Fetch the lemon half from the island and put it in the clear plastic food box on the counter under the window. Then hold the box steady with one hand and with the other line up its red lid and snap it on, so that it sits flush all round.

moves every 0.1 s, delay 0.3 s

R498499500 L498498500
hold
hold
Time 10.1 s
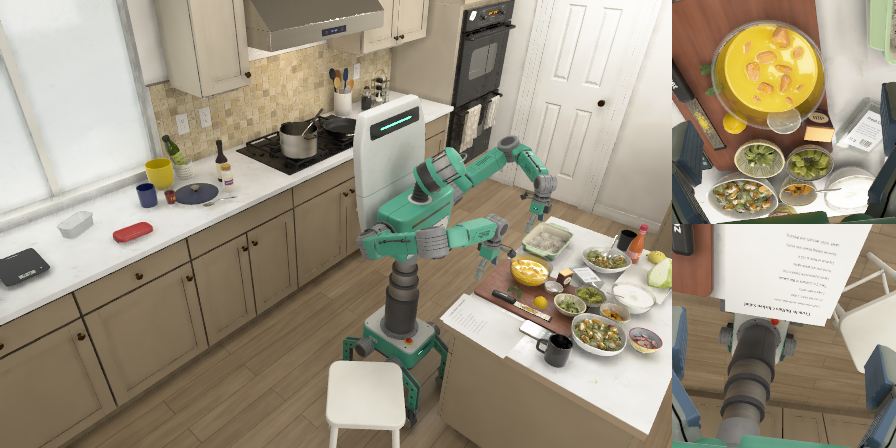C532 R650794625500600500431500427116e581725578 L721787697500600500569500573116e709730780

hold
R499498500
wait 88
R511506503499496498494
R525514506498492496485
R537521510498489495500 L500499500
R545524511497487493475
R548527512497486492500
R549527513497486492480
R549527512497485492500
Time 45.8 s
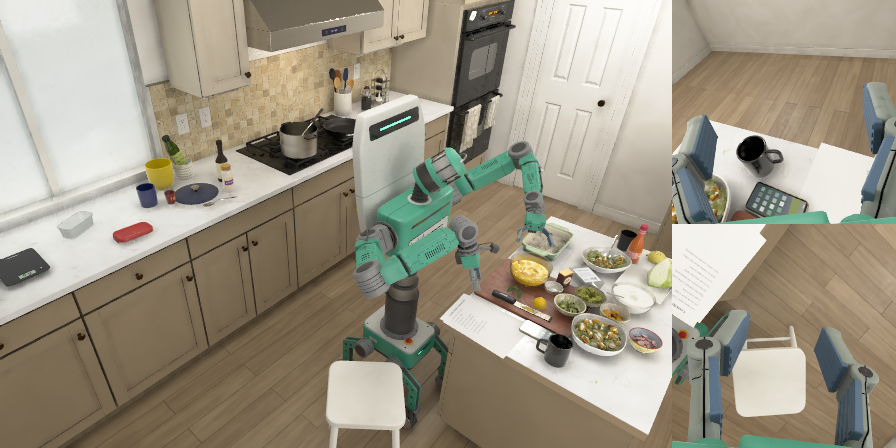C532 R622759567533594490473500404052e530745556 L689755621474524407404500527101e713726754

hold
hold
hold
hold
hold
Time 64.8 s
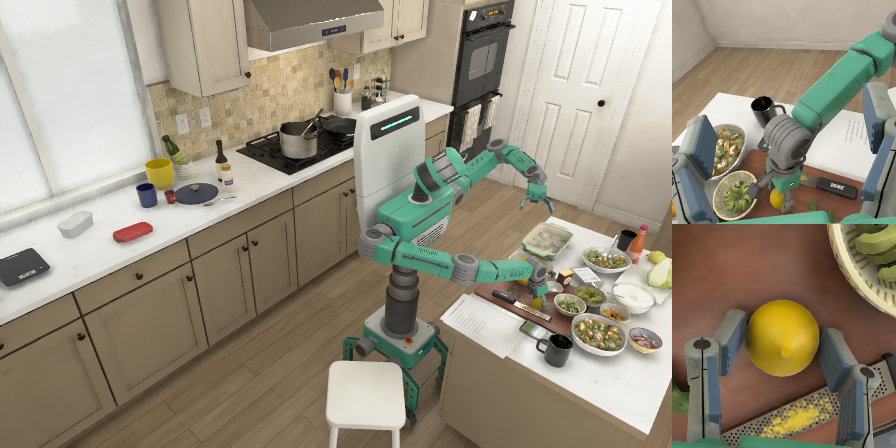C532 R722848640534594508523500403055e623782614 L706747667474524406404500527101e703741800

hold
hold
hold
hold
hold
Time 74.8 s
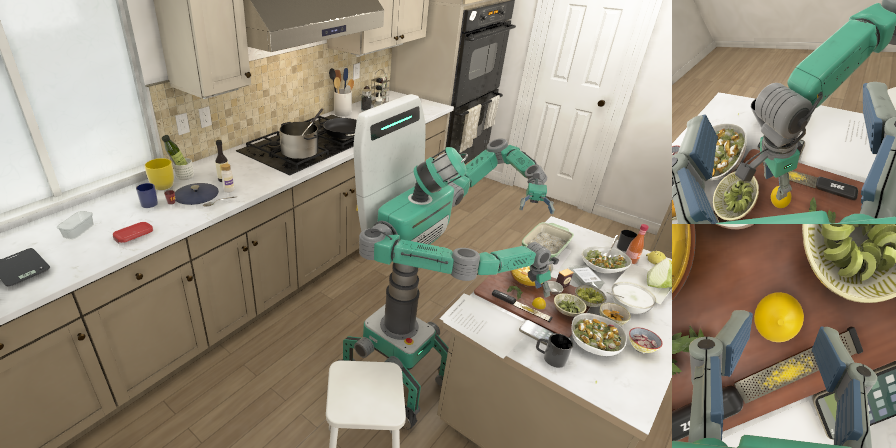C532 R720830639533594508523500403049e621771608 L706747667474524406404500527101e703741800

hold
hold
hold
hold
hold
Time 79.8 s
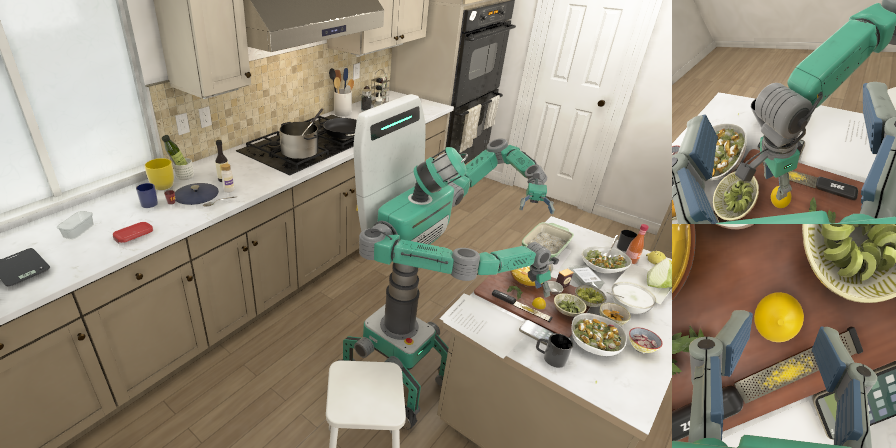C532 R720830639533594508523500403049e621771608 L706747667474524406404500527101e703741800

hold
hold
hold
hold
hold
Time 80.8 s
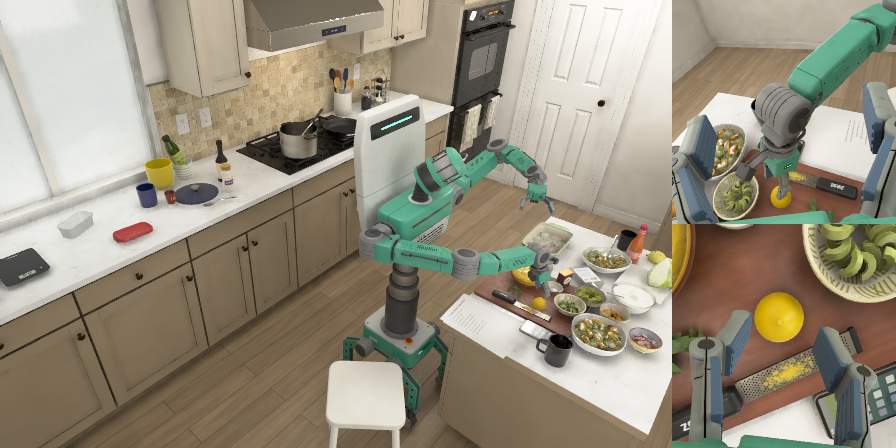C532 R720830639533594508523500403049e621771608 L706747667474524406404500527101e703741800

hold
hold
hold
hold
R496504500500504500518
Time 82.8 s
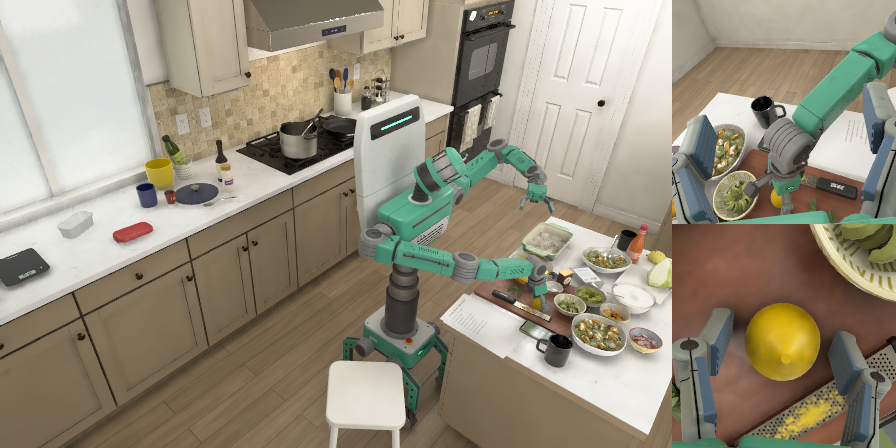C532 R722848640533594503507500400072e623781616 L706747667474524406404500526101e703741800

hold
hold
hold
hold
hold
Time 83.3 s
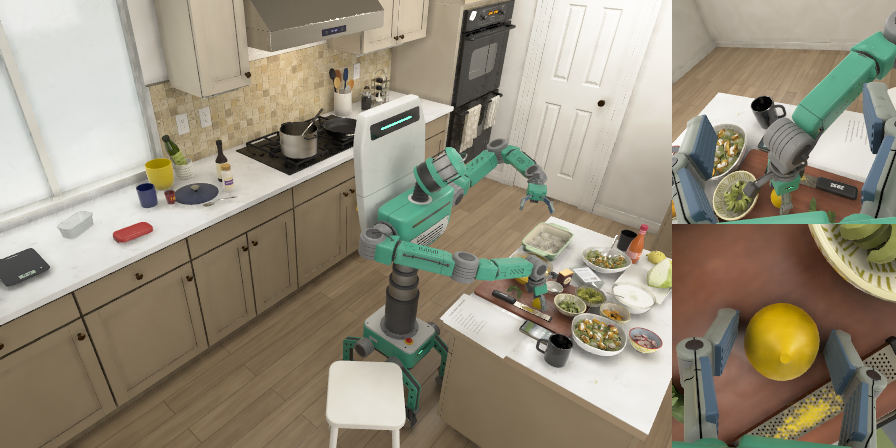C532 R722848640533594502507500400055e623781616 L706747667474524406404500527101e703741800

R498501500
hold
hold
hold
hold
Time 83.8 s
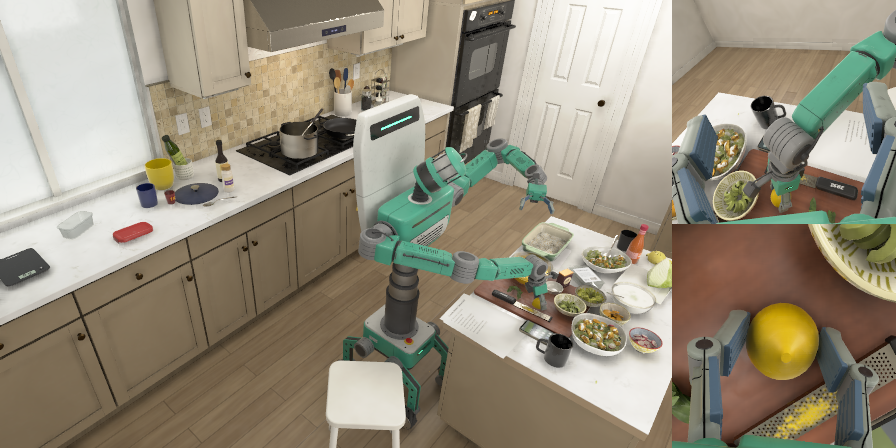C532 R722848640533595502507500400052e623781616 L706747667474524406404500527101e703741800

hold
hold
hold
hold
R498496500
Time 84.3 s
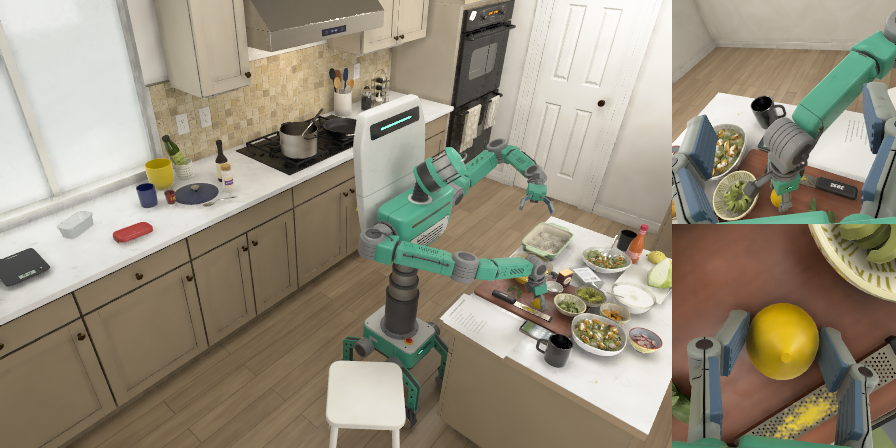C532 R722848640533594502507500400052e623781616 L706747667474524406404500526101e703741800

R498491500
R498487500
R498486500
R498490500
hold
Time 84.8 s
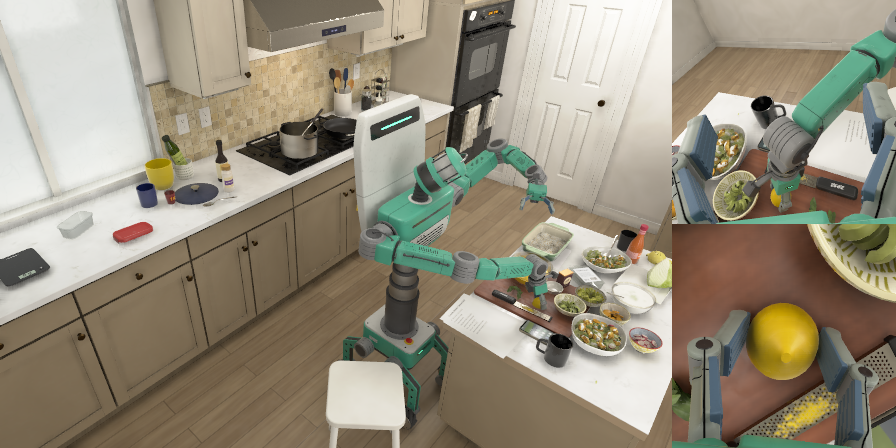C532 R722847640532595502507500400052e623780616 L706748667474524406404500526101e703741800

hold
hold
hold
R497498499
R496497499
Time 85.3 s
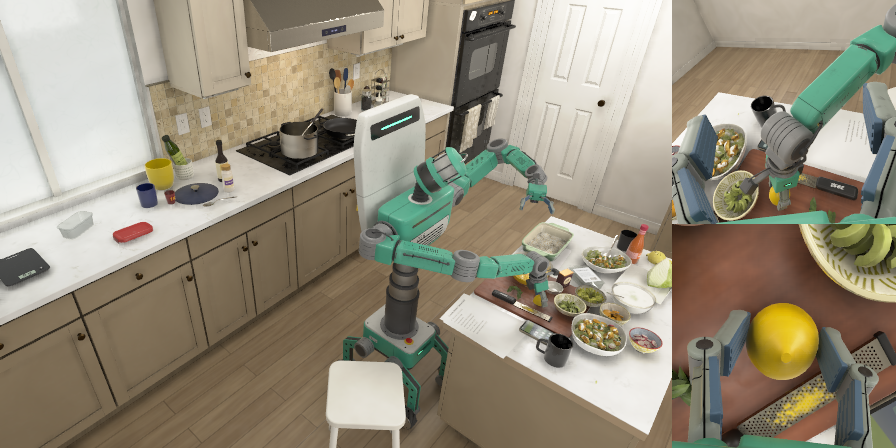C532 R722844640532595503508500400051e623779615 L706747667474524406404500526101e703741800

hold
hold
hold
hold
hold
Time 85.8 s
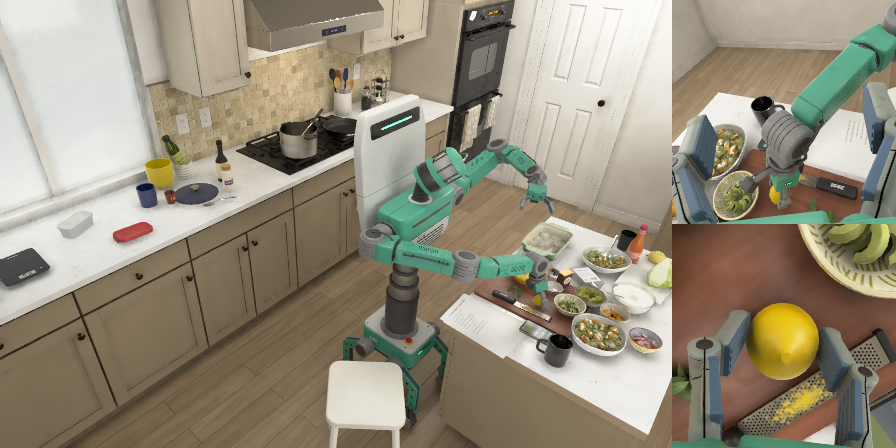C532 R722843639533595503507500400051e623778614 L706747667474524406404500527101e703741800

hold
hold
hold
hold
hold
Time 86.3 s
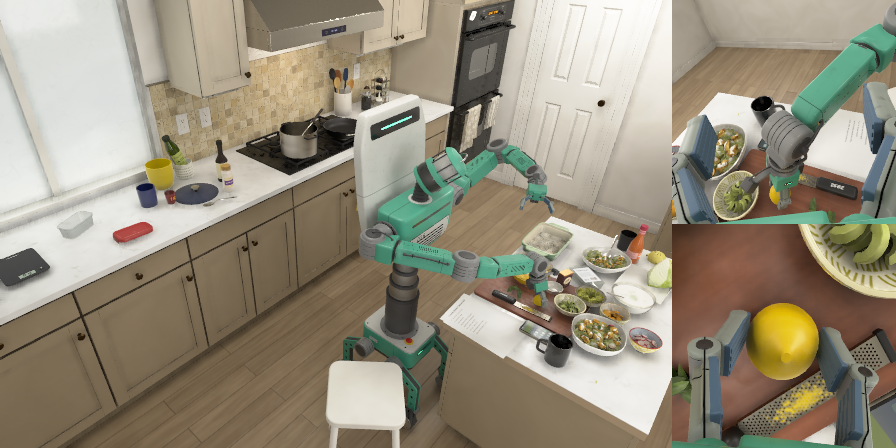C532 R722843639533595503507500400051e623778614 L706747667474524406404500527101e703741800

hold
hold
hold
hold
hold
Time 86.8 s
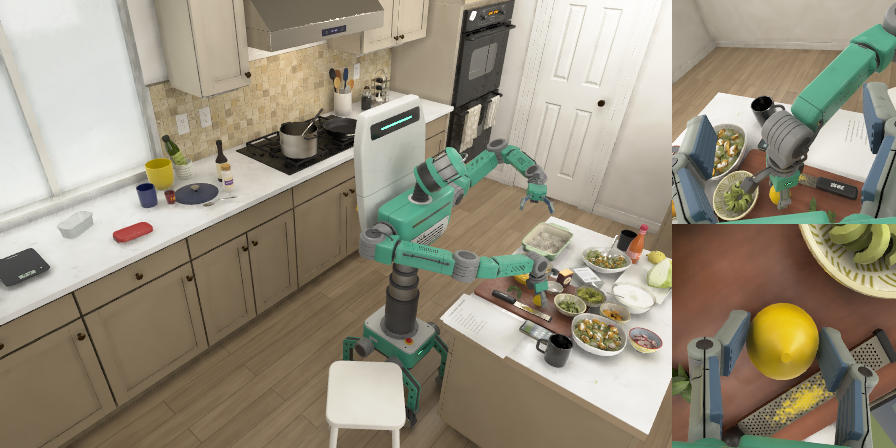C532 R722843639532595503507500400051e623778614 L706747667474524406404500527101e703741800

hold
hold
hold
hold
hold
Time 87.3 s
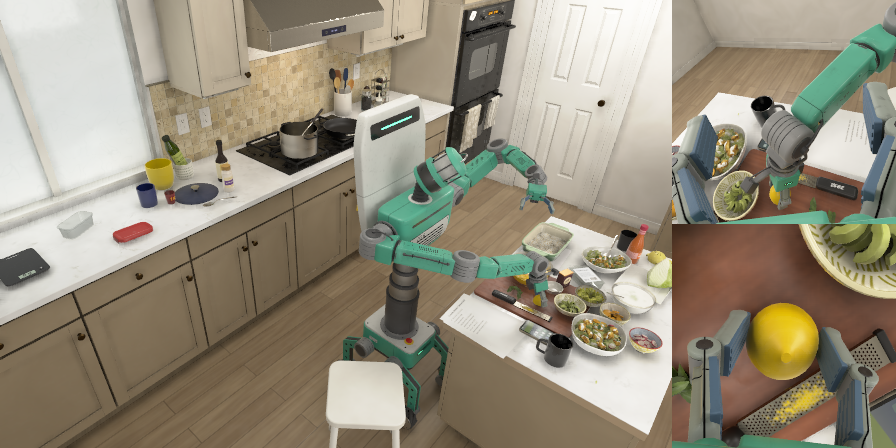C532 R722843639532595503507500400051e623778614 L706747667474524406404500527101e703741800

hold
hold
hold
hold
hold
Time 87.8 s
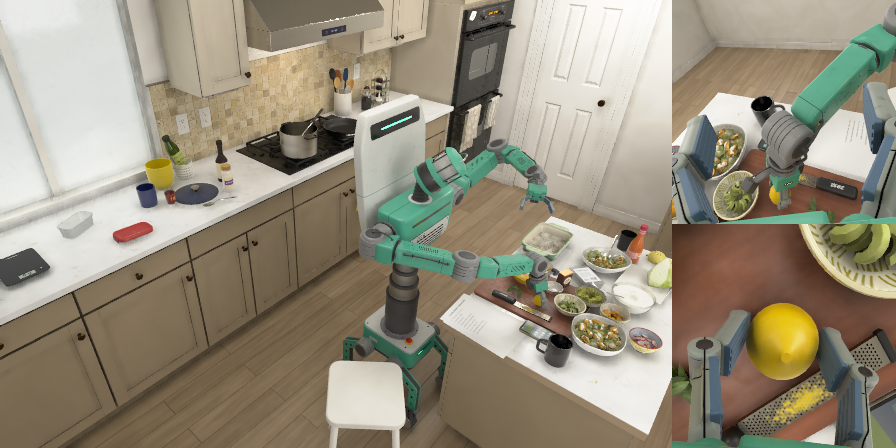C532 R722843639532595503507500400051e623778614 L706747667474524406404500527101e703741800

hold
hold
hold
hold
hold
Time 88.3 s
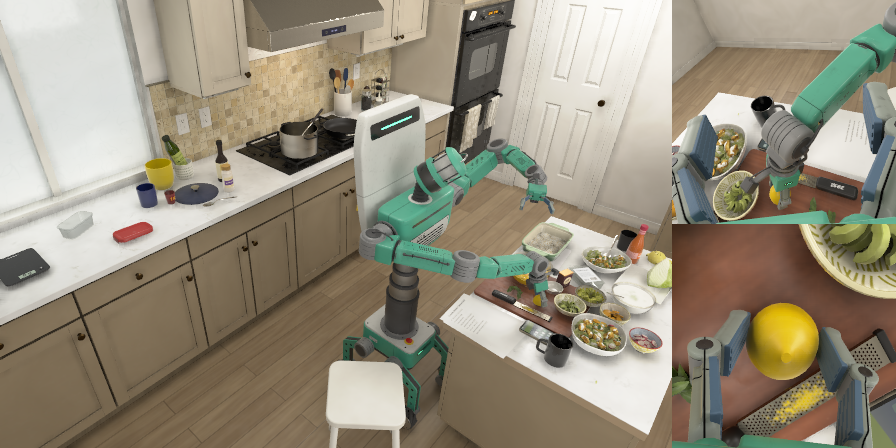C532 R722843639532595503507500400051e623778614 L706747667474524406404500526101e703741800

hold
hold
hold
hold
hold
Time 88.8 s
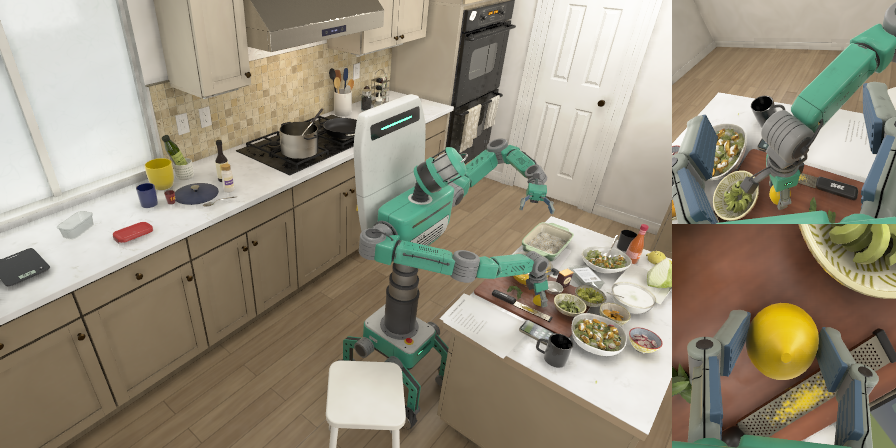C532 R722843639533595503507500400051e623778614 L706747667474524406404500527101e703741800

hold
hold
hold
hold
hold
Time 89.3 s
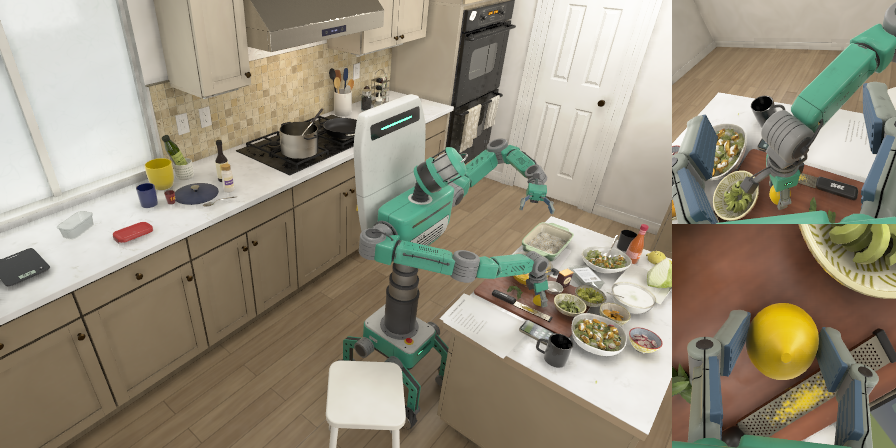C532 R722843639533595503507500400051e623778614 L706747667474524406404500527101e703741800

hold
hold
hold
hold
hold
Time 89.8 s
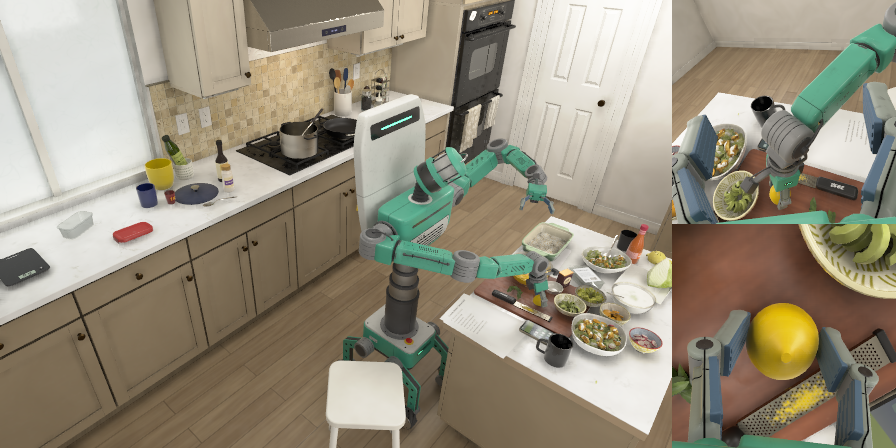C532 R722843639532595503507500400051e623778614 L706747667474524406404500526101e703741800

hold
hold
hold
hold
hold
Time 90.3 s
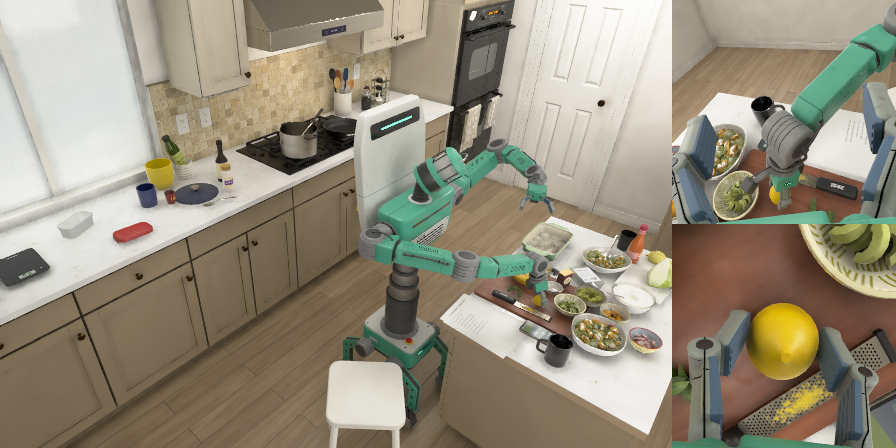C532 R722843639533595503507500400051e623778614 L706747667474524406404500527101e703741800

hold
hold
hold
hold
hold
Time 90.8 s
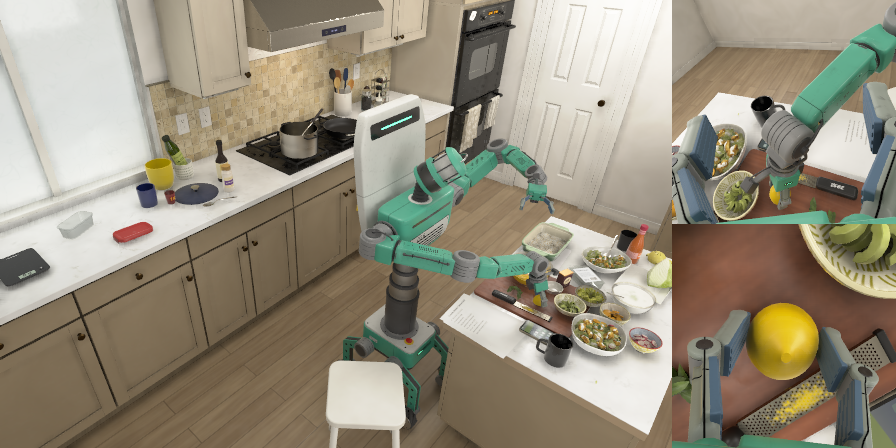C532 R722843639532595503507500400051e623778614 L706747667474524406404500527101e703741800

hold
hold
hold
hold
R497491500
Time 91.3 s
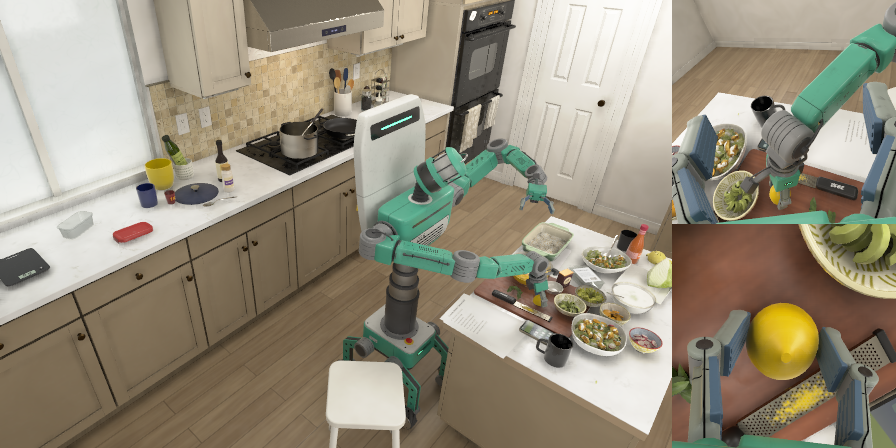C532 R722843639532595503507500400051e623778614 L706747667474524406404500527101e703741800

R496482499
R494473498
R492467498
R491458497
R490452497
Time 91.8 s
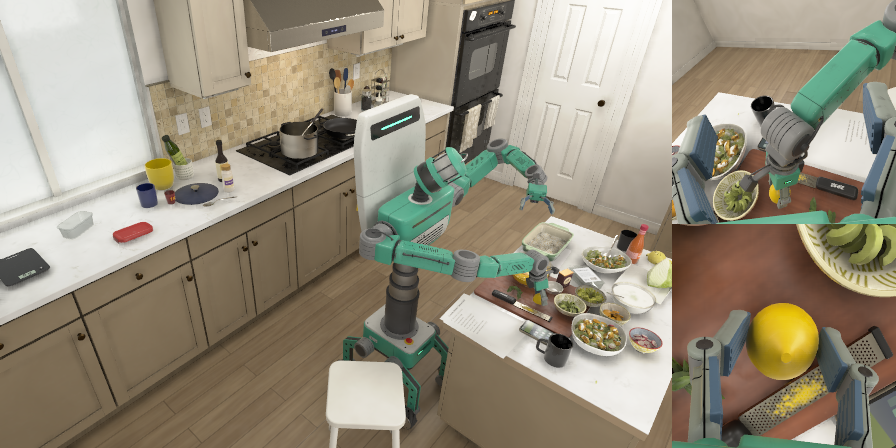C532 R722841639533594503508500400051e623776613 L706748667474524406404500527101e703741800

R485451492
R479454488
R470459480500502500500
R462463474500504500500
R457468469500505501500
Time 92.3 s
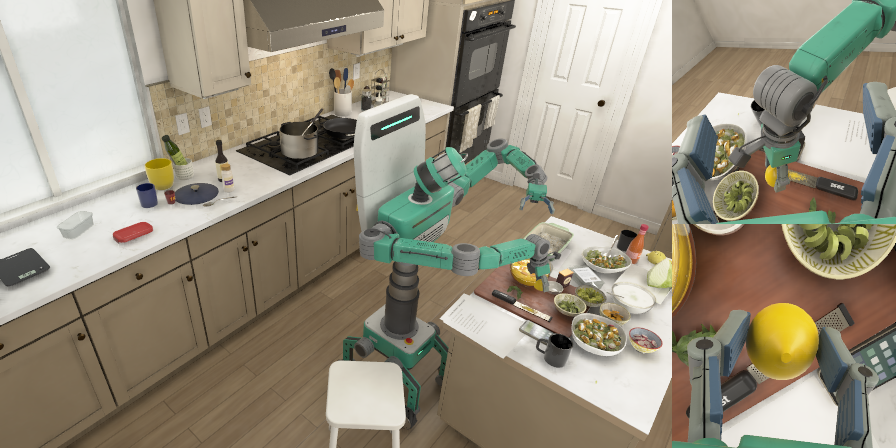C532 R717819637533594502507500400051e619763605 L706747668474524406404500527101e703741800

R455472468501505501500 L497498499
R454474467501505501500 L496500493
R454475467500505501500 L493501485e508497487
R454475467500505501500 L490502477e511494480
R455475467500504501500 L489503473
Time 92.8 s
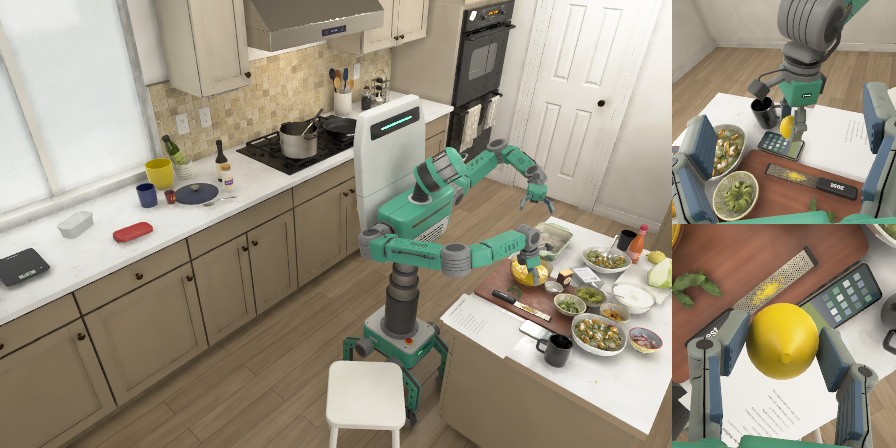C532 R698800624533594500501500400051e603749585 L706747667474524406404500527101e703741800

R455475467500504501500 L488503471
R454474468500505500500 L488503470
R454474467500505500500 L488503470
R454475467500505501500 L488503471
R455475467500505501500 L488504471
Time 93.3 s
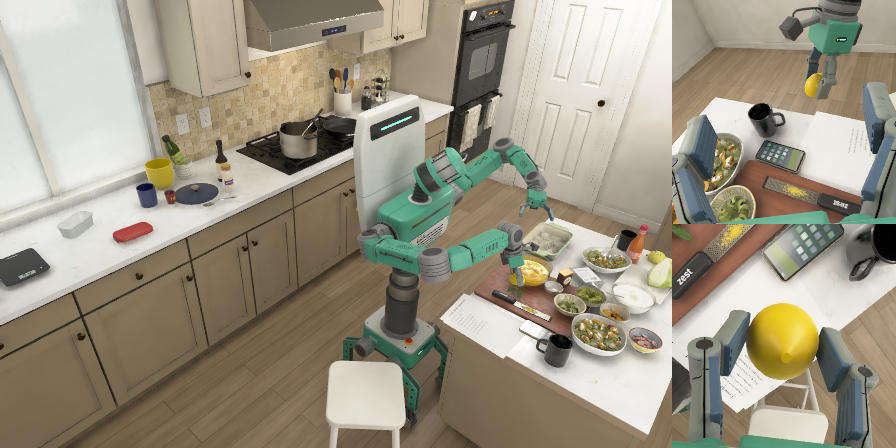C532 R674787606533594497493500400051e580742569 L701750655474525407404500527101e707735790

R455475468500505501500 L488504471
R454475467500505501500e458501490 L488503471
R454474467500505501500 L488503471
R454475467500505501500 L489503471
R456476468500504501500 L489503472
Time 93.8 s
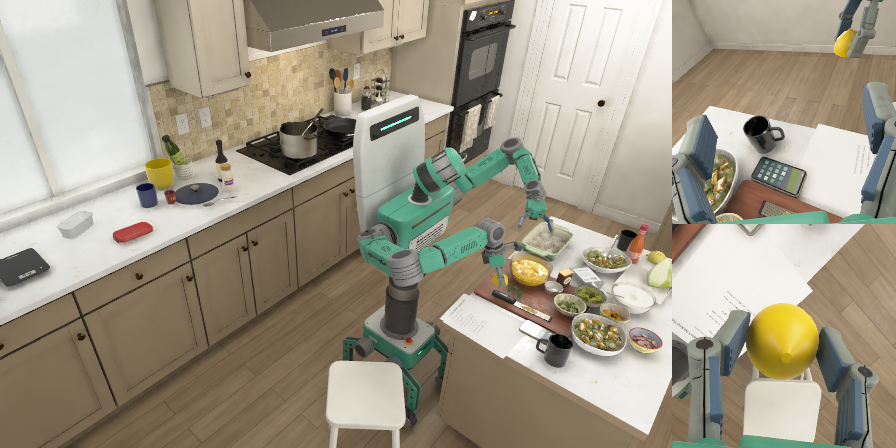C532 R652775591533594495484500401051e555738560 L696752640474525407404500527101e711729774

R462479473500504501500 L490503477
R471483479 L492502482
R484490489500502500500 L496500491
R495496497 L499499498
R500498501
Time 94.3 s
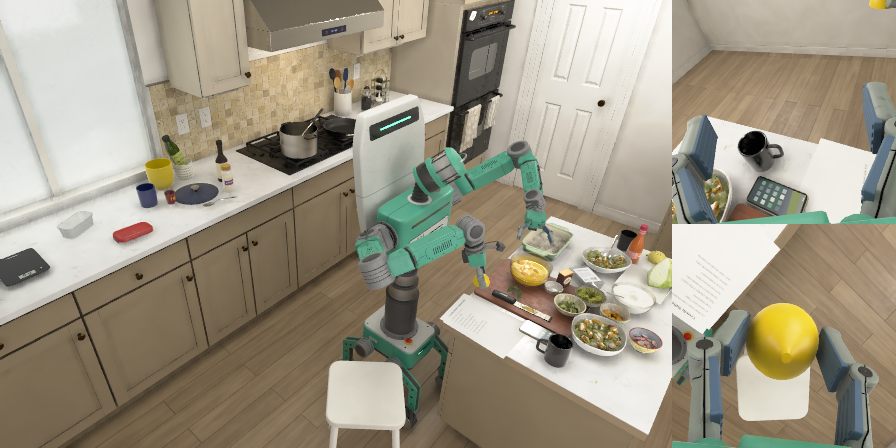C532 R629762574532594492476500403051e532739558 L691755624474525407404500527101e714727757

R501498502500500501500
hold
hold
hold
R500499502
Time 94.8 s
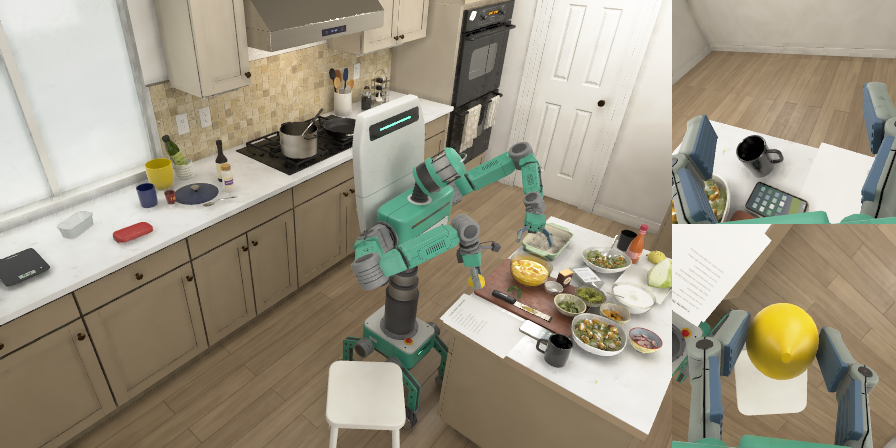C532 R623759569532594492474500403051e529739558 L689755620474524407404500527101e714727754

R501499502
hold
hold
hold
hold
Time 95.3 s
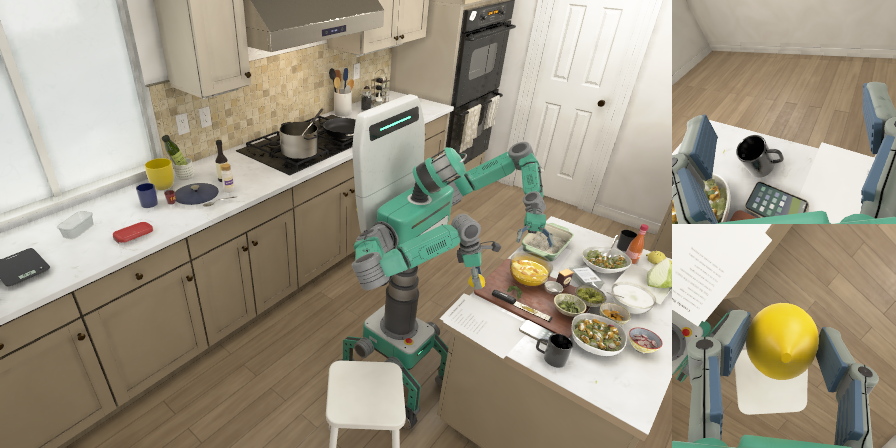C532 R624759570531595492474500403051e529739558 L689755621474524407404500527101e714727754

hold
hold
hold
hold
hold
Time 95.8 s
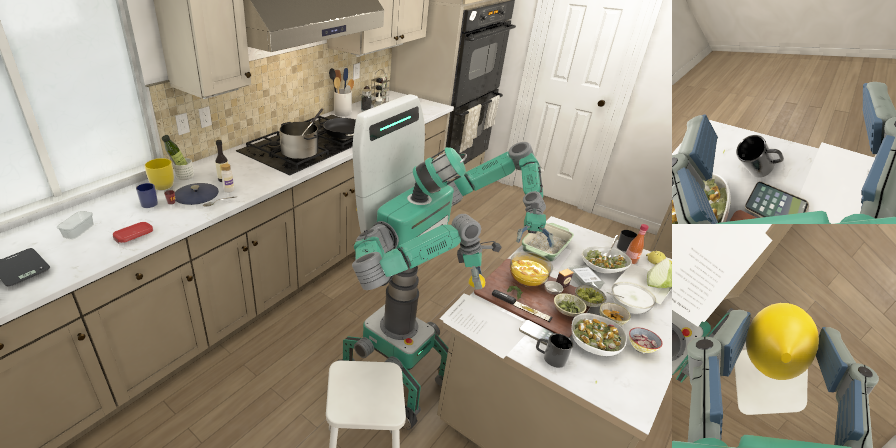C532 R624759570531595492474500403051e529739558 L689755621474524407404500526101e714727754

B499500501
B497500504
B493500508
B489499513
B485499518
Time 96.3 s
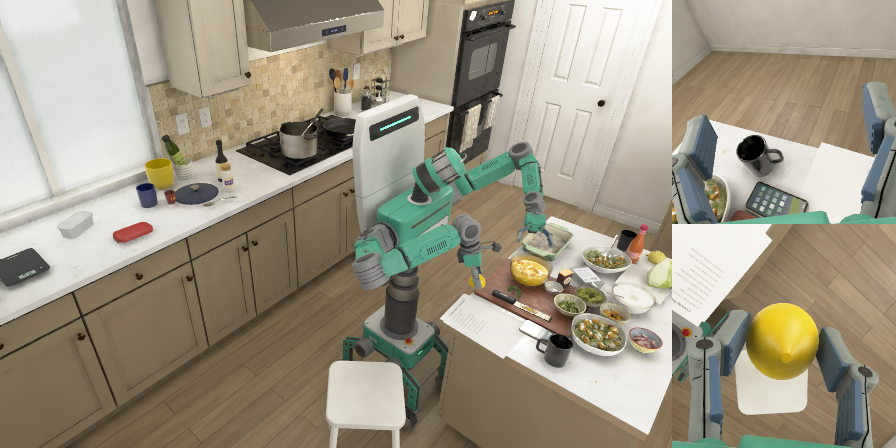C532 R624760570531595492474500403051e529739558 L689755621474524406404500526101e714727755

B482499522
B479498526
B475498531
B471498535
B468497540
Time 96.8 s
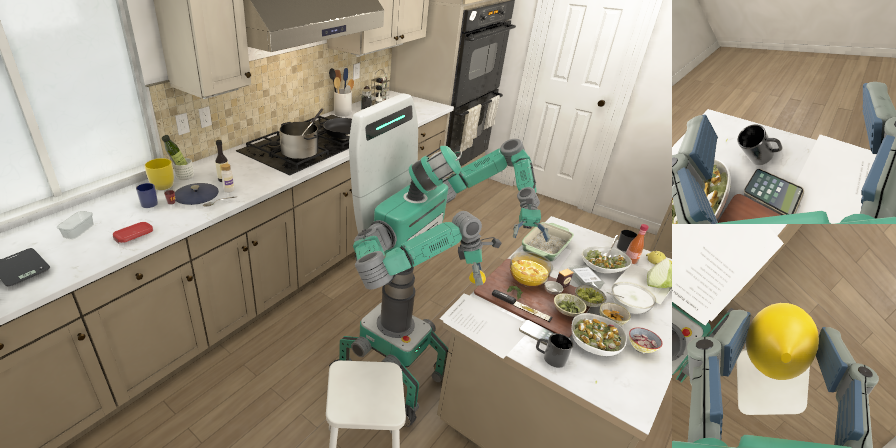C532 R626760576532595493479500402051e532739559 L688755631479524405402500521101e706727766

B465496544
B461496547
B458496551
B456496555
B453495558
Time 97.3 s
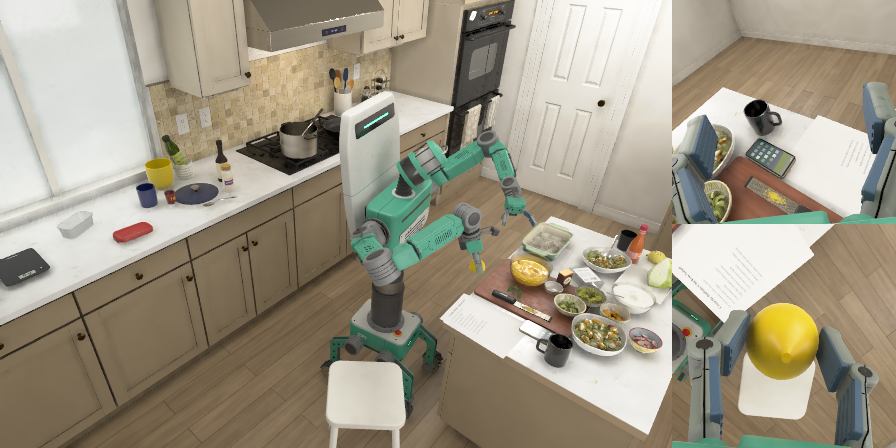C532 R630759593532595498493500400051e539739563 L684755656493524403400500508101e682727791

B450495562
B447494565
B445494568
B443493571
B441493573
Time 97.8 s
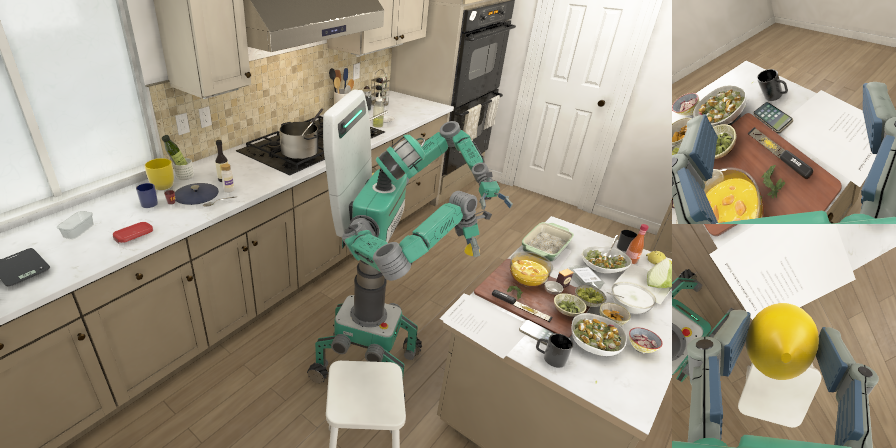C532 R630759619532595504514500401051e548739571 L671755692513524404401500487101e641727824

B438492575
B436492578
B435492580
B434492582
B433491583
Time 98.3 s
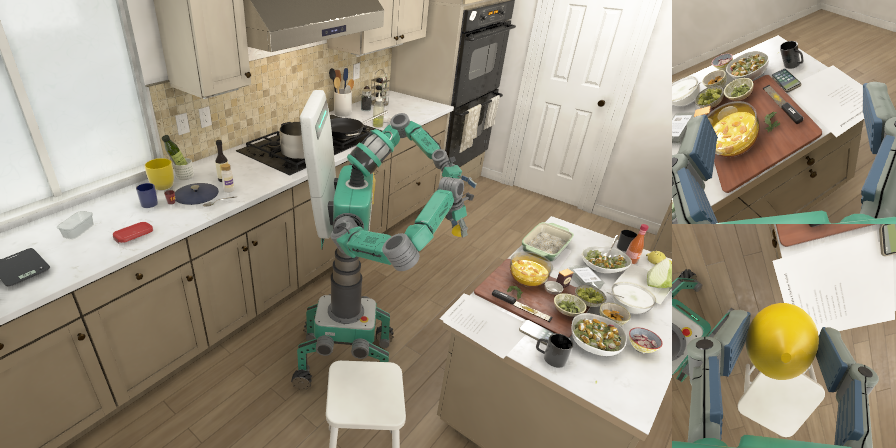C532 R623759652529595513540500408051e556739583 L643755732538524411408500461101e579727852

B432491585
B431491586
B430491587
B429490588
B429490588
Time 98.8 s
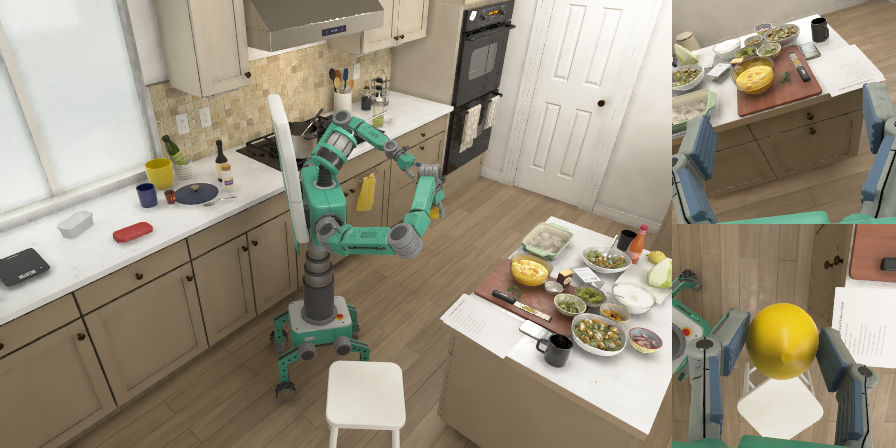C532 R605759685524595521566500425051e562739600 L599755768563524427424500435101e501727862

B429490588
B429491588
B429491588
B430491587
B430491586
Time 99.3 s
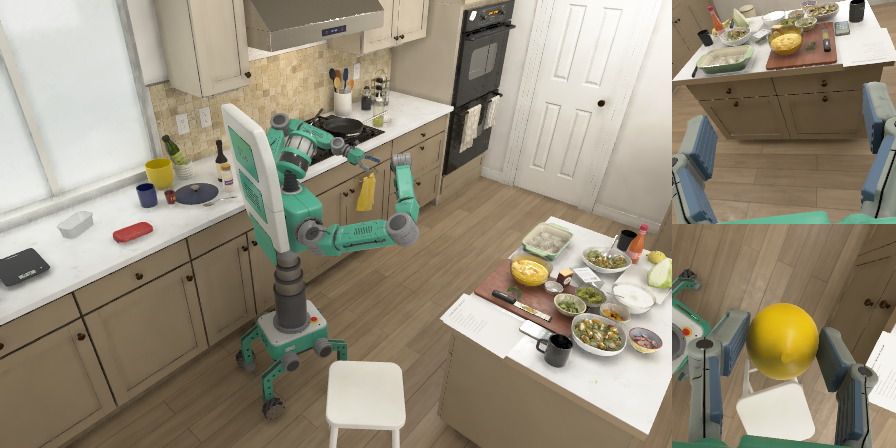C532 R575759713516595528587500450051e562739618 L542755789584524451450500414101e420727847

B431491585
B432491584
R501499498501500500500 B433491583
B434491581
B436492579
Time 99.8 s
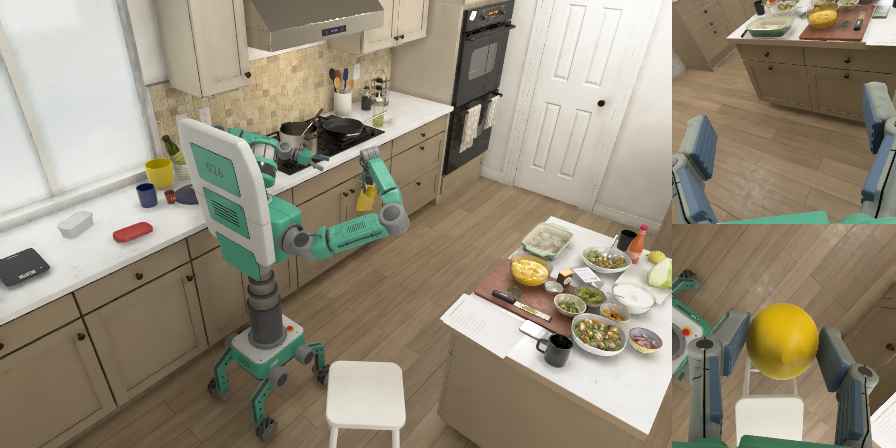C532 R538759729506595531598500481051e556739635 L482755791595524481480500402101e348727806

B438492577
B440493575
B441493573
B444494569
B446494566
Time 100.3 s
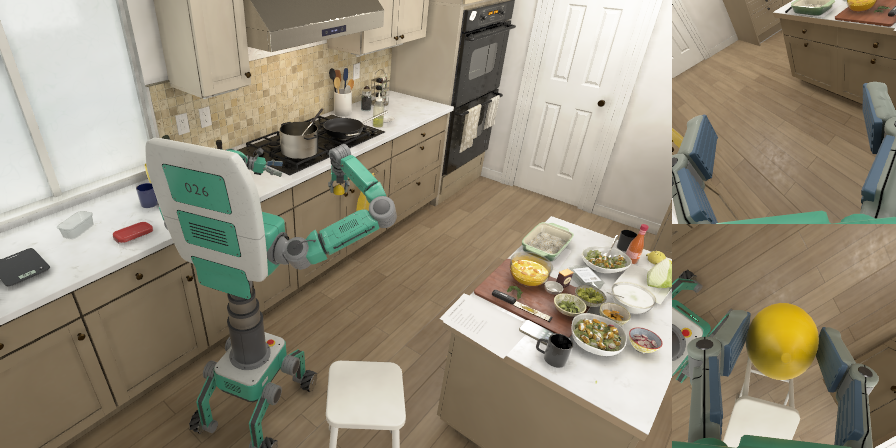C532 R501759733497595532599500511051e547739649 L429755775597524510510500401101e297727750

B449494563
B452494560
B454495556
B456496553
B460496549
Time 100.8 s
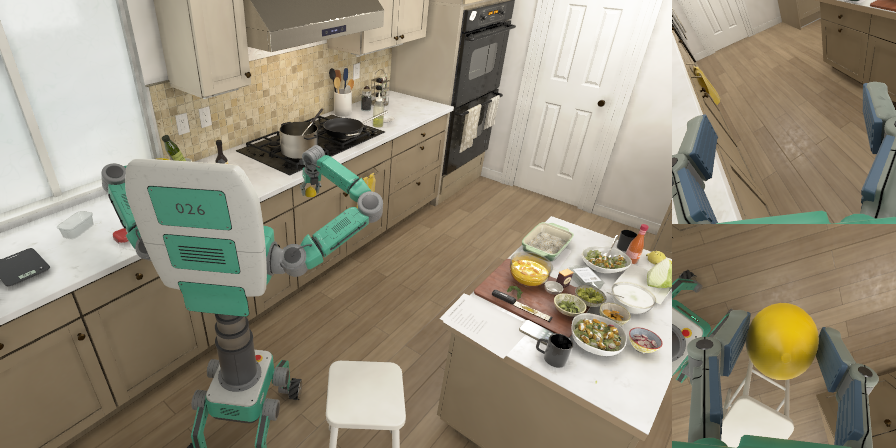C532 R469759727488595530593500536051e535739658 L389755750591524534536500407101e267727691

B464496546
B467497542
B470498537
B473498533
B476498529
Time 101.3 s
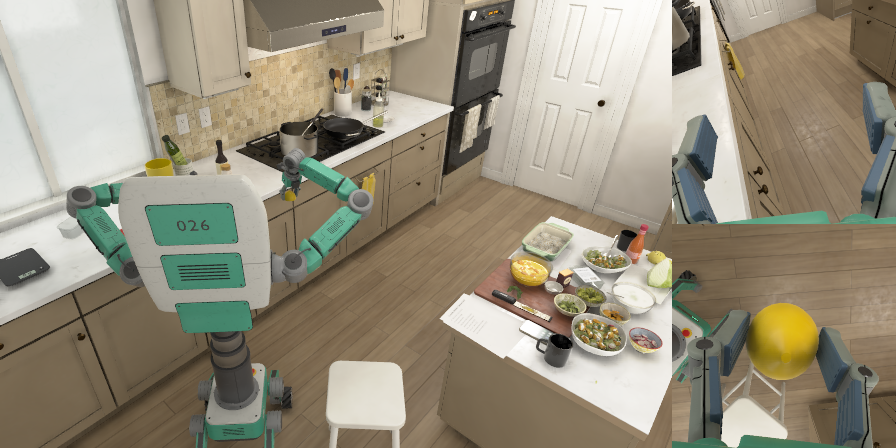C532 R447759718483594528585500553051e525739663 L364755725582524551553500415101e256727643

B480498525
B484499520
B488499515
B491499511
B495499507
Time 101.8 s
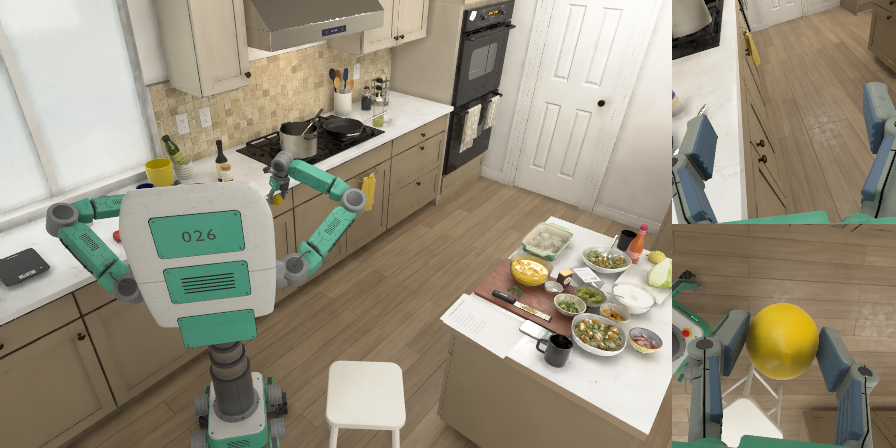C532 R435759710479594526578500563051e518739664 L352755707575524561563500422101e254727613

B498501503
B503506505
B508514513
B512524523
B516533531
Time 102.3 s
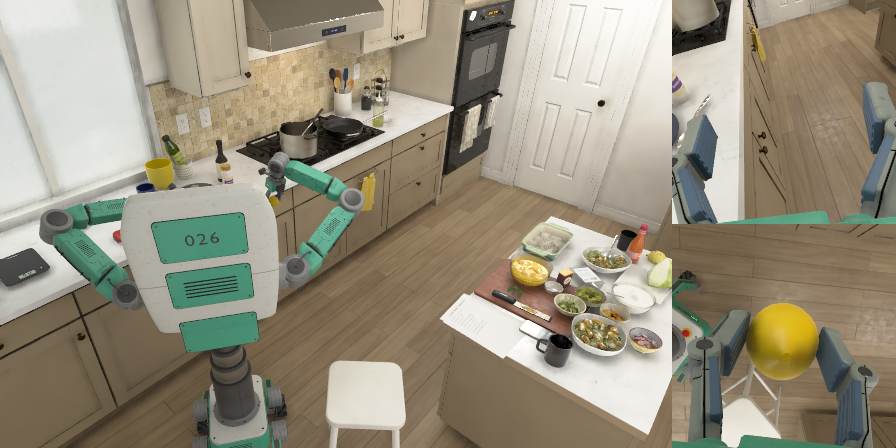C532 R431759707478594525575500566051e516739665 L348755701573524564566500425101e254727603

B520542538
B523548545
B525553551
B527556555
B528559557
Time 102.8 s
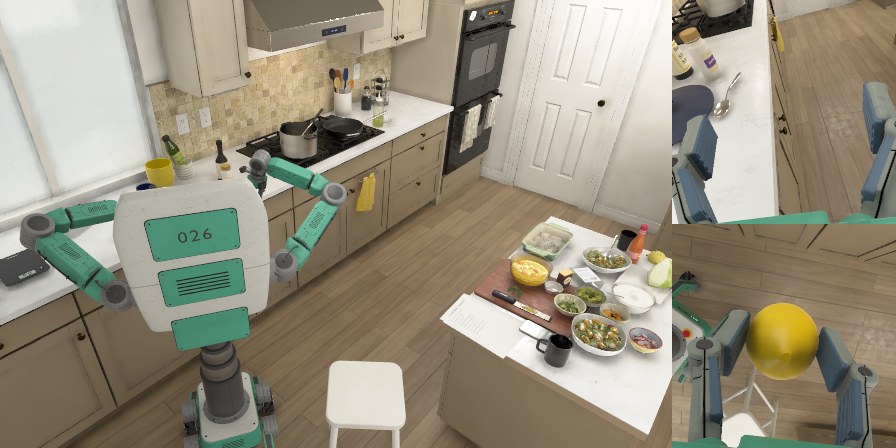C532 R405760714476594522569500573051e491738680 L323755700567525570572500431101e236728593

B529562559
B529562560
B528561559
B527559556
B526555553
